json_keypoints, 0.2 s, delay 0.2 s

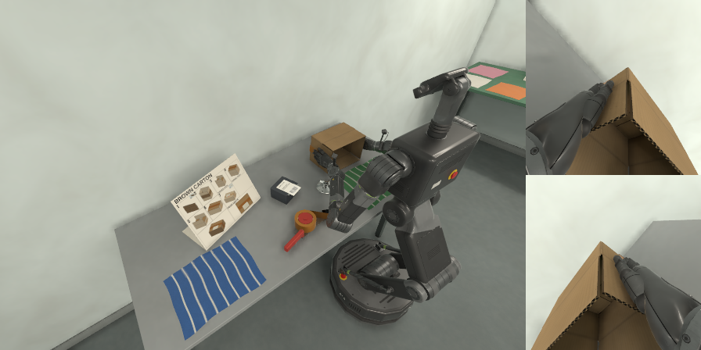R 502 -152 916, 45 89 -8, 88 -45 -16, 30, tips 55 104 74, 27 144 96, 4 154 101, -18 145 97, -40 123 85. L 502 0 913, 45 -89 -8, -87 -46 16, 29, tips 55 -104 75, 27 -143 97, 4 -153 102, -18 -145 97, -40 -123 85. Base. Camera -389 914 1876, 67 -33 -67, -50 -86 -8
{"right": {"points": [448.1, -259.0, 925.1, 479.9, -140.8, 919.6, 523.4, -163.3, 911.8], "thumb": [54.7, 104.5, 73.8], "index": [26.6, 144.1, 95.9], "middle": [4.4, 154.1, 101.1], "ring": [-17.6, 145.0, 97.1], "little": [-39.9, 122.9, 85.3]}, "left": {"points": [447.5, 106.4, 922.6, 480.1, -11.6, 916.5, 523.3, 11.1, 908.8], "thumb": [55.2, -103.9, 74.7], "index": [26.8, -143.4, 97.0], "middle": [4.4, -153.3, 102.4], "ring": [-17.8, -145.2, 96.6], "little": [-40.2, -122.8, 85.1]}, "base": [0.0, 0.0, 0.000]}

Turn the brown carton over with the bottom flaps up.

{"right": {"points": [449.4, -256.8, 943.4, 480.6, -138.6, 937.4, 523.1, -160.2, 929.2], "thumb": [54.4, 104.0, 74.4], "index": [26.6, 142.1, 97.9], "middle": [4.6, 152.8, 102.4], "ring": [-17.5, 145.0, 97.6], "little": [-39.8, 122.8, 85.4]}, "left": {"points": [448.0, 104.4, 941.5, 479.5, -13.9, 935.3, 522.9, 8.4, 927.1], "thumb": [56.2, -103.6, 73.9], "index": [26.8, -143.4, 96.0], "middle": [4.2, -153.5, 98.4], "ring": [-17.7, -144.8, 97.0], "little": [-39.2, -122.7, 85.1]}}
